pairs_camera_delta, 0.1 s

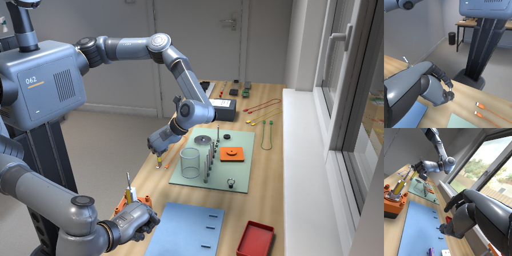R -116 252 819, 33 55 76, 53 -78 33, 18, tips 17 23 123, 26 70 125, 6 44 75, -13 40 67. L -119 75 1149, -12 51 85, 86 -38 35, 1, tips 16 -34 123, 25 -58 125, 6 -45 64, -14 -43 57. Base. Camera 797, -3 -87 -49

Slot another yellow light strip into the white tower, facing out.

R: position x=+0 y=+0 z=+0 grip=-1 thumb thumb_x=+0 thumb_y=+0 thumb_z=+0 index index_x=+0 index_y=+0 index_z=+0 middle middle_x=+0 middle_y=+0 middle_z=+1 ring ring_x=+0 ring_y=+0 ring_z=+0 | L: position x=-10 y=+20 z=-39 rotation rx=-1.2 ry=-14.7 rz=-8.6 grip=-1 thumb thumb_x=+3 thumb_y=-11 thumb_z=-3 index index_x=-1 index_y=+11 index_z=-4 middle middle_x=+0 middle_y=+0 middle_z=+0 ring ring_x=+0 ring_y=+0 ring_z=+0 | base forward=+0 left=+0 turn_left=+0.0
